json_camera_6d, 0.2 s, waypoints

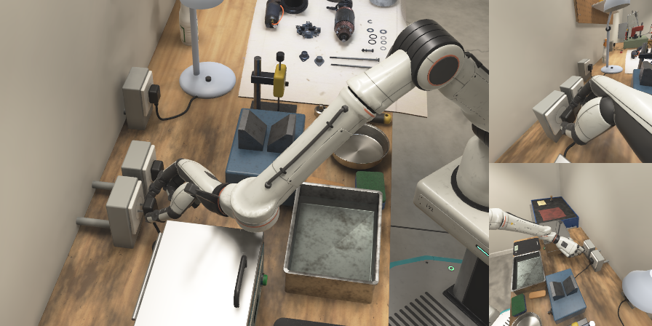R -196 93 1556, -73 49 48, -11 -77 63, 16, tips 22 41 176, 22 94 177, 9 64 89, -15 61 79, -31 60 72. Camera 1245, 0 -72 -69
{"arm": {"position": [-0.196, 0.093, 1.556], "rotation": [-0.674, -0.408, -0.615, -0.107, -0.770, 0.629], "gripper": 0.016, "thumb": [0.022, 0.041, 0.176], "index": [0.022, 0.094, 0.177], "middle": [0.009, 0.064, 0.089], "ring": [-0.015, 0.061, 0.079], "little": [-0.031, 0.060, 0.072]}}

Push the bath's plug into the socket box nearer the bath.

{"arm": {"position": [-0.199, 0.097, 1.559], "rotation": [-0.686, -0.386, -0.616, -0.096, -0.792, 0.602], "gripper": 0.002, "thumb": [0.031, 0.080, 0.161], "index": [0.028, 0.056, 0.162], "middle": [0.009, 0.064, 0.089], "ring": [-0.015, 0.061, 0.079], "little": [-0.030, 0.059, 0.073]}}
